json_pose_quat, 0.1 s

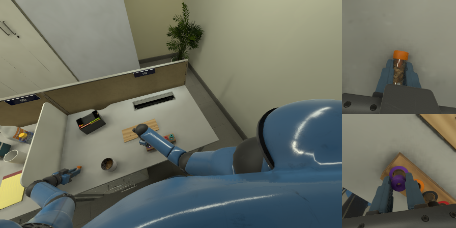R 450 31 75, 0 0 -100, 78 -62 0, 26. L 445 552 19, 43 -26 -86, -52 -86 0, 22. Base. Camera 98 -24 922, 53 -19 -83, -33 -94 0
{"right": {"position": [0.450, 0.031, 0.075], "rotation": [0.000, 0.901, 0.434, 0.001], "gripper": 0.026}, "left": {"position": [0.445, 0.552, 0.019], "rotation": [0.072, 0.930, -0.258, 0.251], "gripper": 0.022}, "base": [0.000, 0.000, 0.000]}

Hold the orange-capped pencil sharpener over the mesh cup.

{"right": {"gripper": 0.018}, "left": {"rotation": [0.071, 0.930, -0.258, 0.251], "gripper": 0.014}}
